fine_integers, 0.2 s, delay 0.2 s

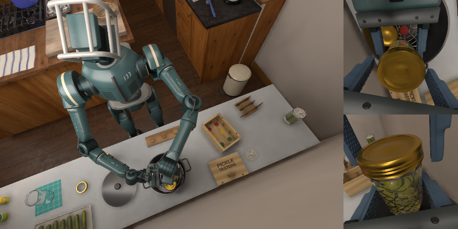R 576 98 237, 25 94 -25, 97 -25 0, 63. L 576 96 296, -1 0 -100, -85 52 1, 84. Base. Camera 670 124 1130, -42 9 -90, 35 93 -7
57554,9814,23705,-16024,-12378,-12431,6275,57640,9644,29625,15280,-27353,-18,8403,0,0,0

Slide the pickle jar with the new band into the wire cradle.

57525,9816,23810,-16003,-12368,-12449,5014,57641,9644,29625,15280,-27352,-18,6003,0,-3,0
